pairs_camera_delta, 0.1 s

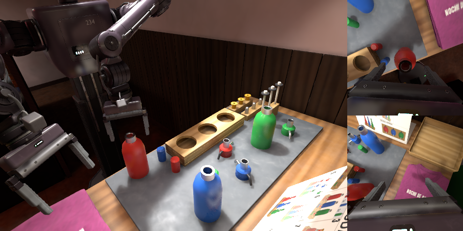R -223 146 426, 49 81 32, -36 52 -77, 110. L -148 62 672, 9 88 47, -98 17 -13, 106. Base. Camera 585, -8 -84 -53

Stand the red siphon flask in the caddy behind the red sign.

R: position x=+0 y=+0 z=+0 | L: position x=+4 y=+26 z=+13 rotation rx=+0.2 ry=+0.2 rz=-0.4 | base forward=+0 left=+0 turn_left=+0.0
